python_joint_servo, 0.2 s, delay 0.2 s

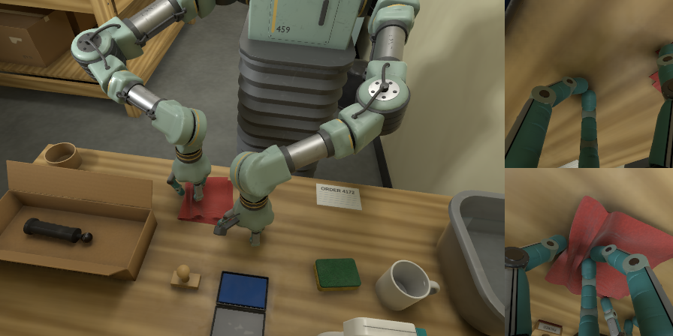R joints 66 46 -88 109 -141 97 122, 440 -225 27, 0 0 -100, -5 100 0, 23, tips 0 -37 148, 9 5 147, -9 5 147. L joints 77 -4 -104 59 -122 88 -65, 538 -55 16, 1 5 -100, -26 -97 -5, 56, tips 0 88 145, 9 -5 147, -8 -5 146. Torso joints 465. Camera 890 -54 676, -66 -3 -75, -12 99 6
right.servo_j([1.155, 0.799, -1.540, 1.901, -2.455, 1.699, 2.131])
right.gripper.move(0.023)
right.move_thumb(0.000, -0.037, 0.148)
right.move_index(0.009, 0.005, 0.147)
right.move_middle(-0.009, 0.005, 0.147)
left.servo_j([1.348, -0.069, -1.823, 1.028, -2.128, 1.533, -1.132])
left.gripper.move(0.056)
left.move_thumb(0.000, 0.088, 0.145)
left.move_index(0.009, -0.005, 0.147)
left.move_middle(-0.008, -0.005, 0.146)
torso.move(0.465)

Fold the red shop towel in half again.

right.gripper.move(0.035)
right.move_thumb(0.000, -0.056, 0.147)
left.servo_j([1.348, -0.073, -1.827, 1.023, -2.131, 1.536, -1.132])
left.gripper.move(0.055)
left.move_thumb(0.000, 0.085, 0.146)
left.move_index(0.010, -0.006, 0.146)
left.move_middle(-0.008, -0.005, 0.147)
